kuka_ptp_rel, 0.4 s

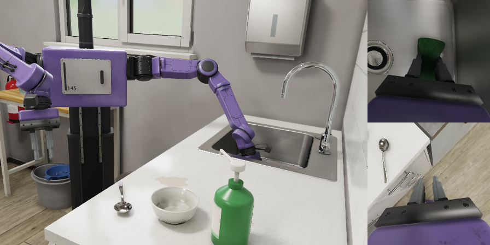R joints 120 23 52 87 85 56 32, 638 -94 1018, 44 12 -89, 23 -97 -1, 23. L joints 112 75 16 73 94 23 25, 451 674 770, 36 24 -90, 54 -84 -1, 35. Torso joints 772. Camera 1435 57 1348, -92 27 -29, 26 96 5

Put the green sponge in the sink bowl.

R: PTP_REL {A1 0.08, A2 0.11, A3 -0.02, A4 0.18, A5 -0.05, A6 -0.04, A7 0.08}
L: PTP_REL {A1 0.28, A2 0.10, A3 -0.22, A4 0.19, A5 -0.40, A6 -0.06, A7 0.37}
L: GRIP(75.9)
